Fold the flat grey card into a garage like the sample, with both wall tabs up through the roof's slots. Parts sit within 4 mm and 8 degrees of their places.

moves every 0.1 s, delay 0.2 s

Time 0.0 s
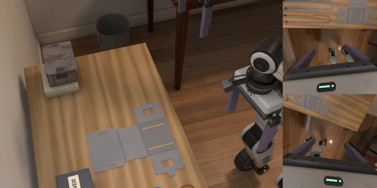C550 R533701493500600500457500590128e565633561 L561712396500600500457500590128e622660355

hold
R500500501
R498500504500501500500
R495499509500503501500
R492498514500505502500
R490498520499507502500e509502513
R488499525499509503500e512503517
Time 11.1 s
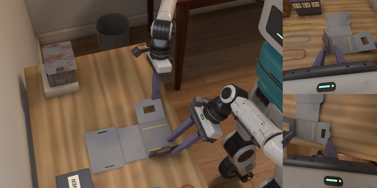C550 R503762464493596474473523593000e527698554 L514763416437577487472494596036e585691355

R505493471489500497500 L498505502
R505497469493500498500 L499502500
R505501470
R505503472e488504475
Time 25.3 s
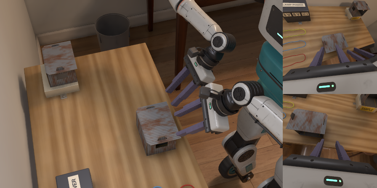C550 R516757464443581485474500597050e519695537 L519735417443579522494468595050e600679341

R494497518501500495500 L507493491501500497500
R496499508 L503498496501500498500
hold
L499500500
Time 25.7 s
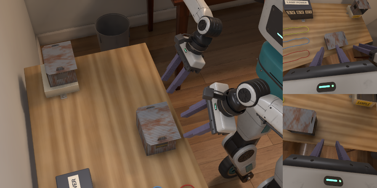C550 R512755474452586486474501596050e526688555 L523730412447582524492467594050e605676338

hold
hold
hold
hold
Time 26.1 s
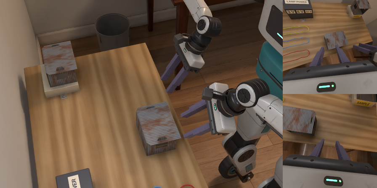C550 R512755474452586486474500597050e527688556 L523730412448582524491467594050e605676338

hold
hold
hold
hold
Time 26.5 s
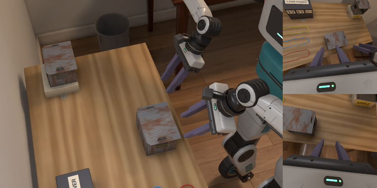C550 R512755474452586487474500597050e527688556 L523730412448582524491467594050e605676338

hold
hold
hold
hold
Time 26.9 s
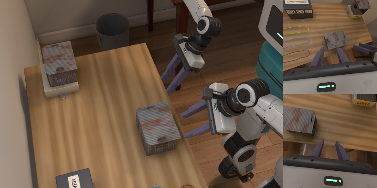C550 R512755474452586487474500597050e527688556 L523730412448582524491467594050e605676338

done
